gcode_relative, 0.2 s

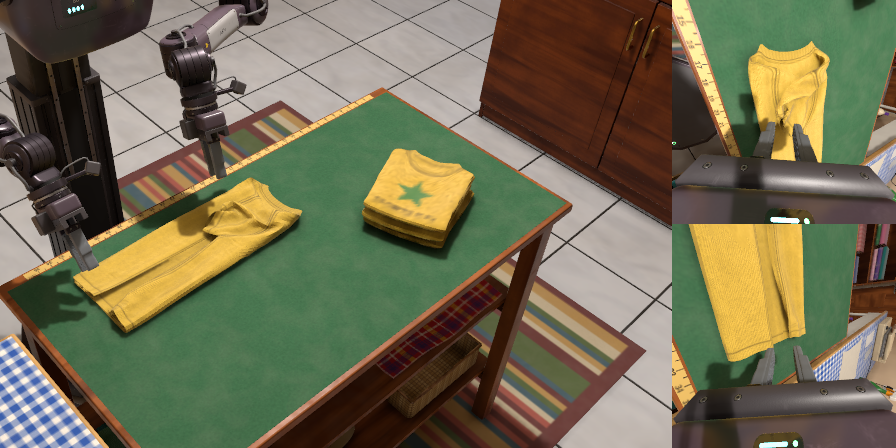R 376 -222 76, 66 0 -75, 75 0 66, 26. L 340 91 96, 44 -9 -89, 88 -18 45, 25. Base. Camera 1338 -623 1121, -49 53 -69, 69 72 6

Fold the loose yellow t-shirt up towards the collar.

T1 G91 G1 X-0.6 Y0.0 Z0.3
T2 G91 G1 X-0.4 Y0.0 Z0.1 A0.2 B0.3 C0.2 S24.8
